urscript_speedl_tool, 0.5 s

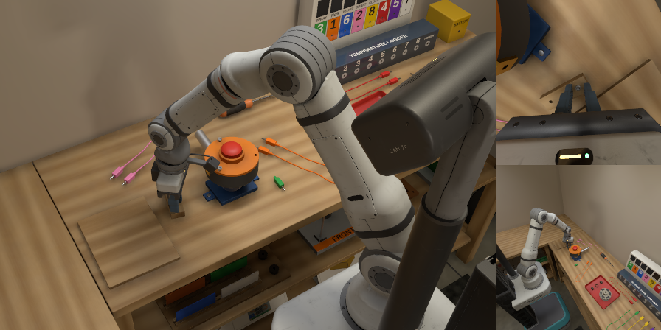R -138 1037 910, -1 100 0, -14 0 -99, 20. Base. Camera 1920, 2 71 71, 100 -2 0

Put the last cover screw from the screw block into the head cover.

speedl(in_tool([0.000, 0.000, 0.004, 0.00, 0.00, 0.00]), a=5)
rq_move(255)
set_base([0.000, 0.000, 0.000])
